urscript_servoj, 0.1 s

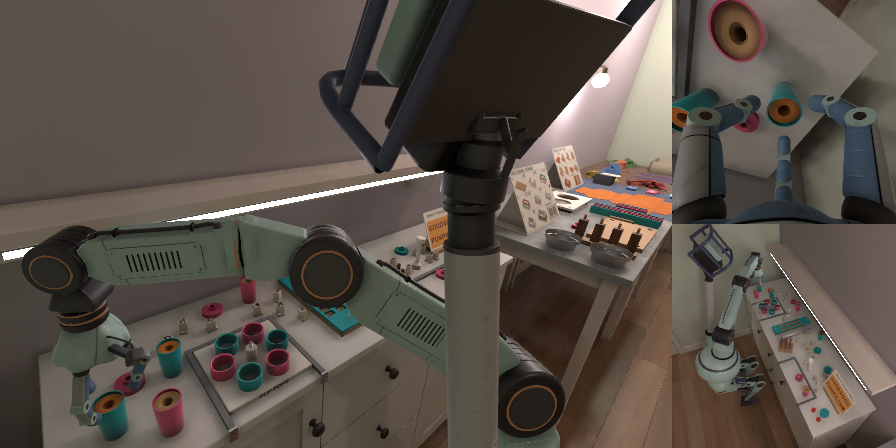R joints -55 44 45 -11 84 -33, 386 519 86, 0 0 -100, 2 100 0, 62, tips 0 -39 147, 34 19 147, -34 19 147. Torso joints 88. Base. Camera -148 510 573, 70 -61 -38, -64 -76 5
servoj([-0.9669, 0.7598, 0.7789, -0.1855, 1.4699, -0.5791])
rq_move(144)
set_thumb([0.000, -0.039, 0.147])
set_index([0.034, 0.019, 0.147])
set_middle([-0.034, 0.019, 0.147])
set_torso([0.088])
set_base([0.000, 0.000, 0.0000])

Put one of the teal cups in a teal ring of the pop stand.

servoj([-0.9632, 0.7606, 0.8239, -0.1855, 1.4229, -0.5738])
rq_move(164)
set_thumb([0.000, -0.032, 0.147])
set_index([0.029, 0.016, 0.147])
set_middle([-0.029, 0.016, 0.147])
set_base([0.000, 0.000, -0.0001])
